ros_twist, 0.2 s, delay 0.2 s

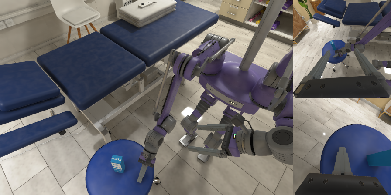R 644 -44 539, 67 22 -71, 44 -89 15, 0. L 477 83 962, 23 -76 -60, -96 -28 -2, 80. Camera 780 157 1502, -44 -46 -77, -71 70 -1

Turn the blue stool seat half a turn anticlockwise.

right_twist: {linear: {x: -0.121, y: -0.094, z: 0.000}, angular: {x: -0.03, y: 0.06, z: -0.08}}
right_gripper: {position: 0.000}
left_twist: {linear: {x: 0.000, y: 0.000, z: 0.000}, angular: {x: 0.00, y: 0.00, z: 0.00}}
left_gripper: {position: 0.080}
